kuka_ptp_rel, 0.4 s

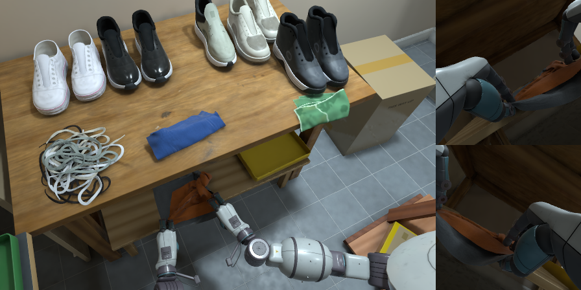R joints 58 12 -57 97 -69 -50 84, 758 145 374, 78 11 -61, 61 8 79, 23, tips 21 36 153, 30 79 155, 6 79 154. L joints 32 37 -5 104 6 3 27, 755 338 374, 74 -19 -64, -62 16 -77, 0, tips 22 -50 154, 30 -70 155, 6 -66 155. Torso joints 90. Base. Camera 342 345 1495, 50 -25 -83, -43 -90 1

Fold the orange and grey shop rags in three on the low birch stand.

R: PTP_REL {A1 0.02, A2 -0.11, A3 0.12, A4 0.22, A5 0.73, A6 -0.03, A7 -0.72}
R: GRIP(11.8)
R: SET_thumb({thumb_x -0.2, thumb_y 5.9, thumb_z 0.0})
R: SET_index({index_x 0.0, index_y -6.2, index_z -0.3})
R: SET_middle({middle_x 0.0, middle_y -4.8, middle_z -0.8})
